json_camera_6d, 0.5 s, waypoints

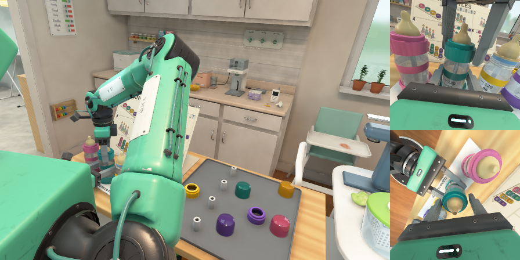R -330 88 861, -6 91 41, -24 -41 88, 68. L -334 138 886, 55 -24 80, 83 29 -48, 54. Base. Camera 585, 6 -91 -42
{"right": {"position": [-0.330, 0.088, 0.861], "rotation": [-0.969, 0.047, -0.243, -0.240, -0.415, 0.878], "gripper": 0.068}, "left": {"position": [-0.334, 0.138, 0.886], "rotation": [0.118, -0.928, -0.352, 0.830, 0.287, -0.479], "gripper": 0.054}, "base": [0.000, 0.000, 0.000]}

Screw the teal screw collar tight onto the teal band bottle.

{"right": {"position": [-0.331, 0.087, 0.861], "rotation": [-0.301, 0.377, -0.876, -0.952, -0.177, 0.250], "gripper": 0.068}, "left": {"position": [-0.335, 0.138, 0.887], "rotation": [0.124, -0.927, -0.353, 0.828, 0.293, -0.478], "gripper": 0.045}, "base": [0.000, 0.000, 0.001]}
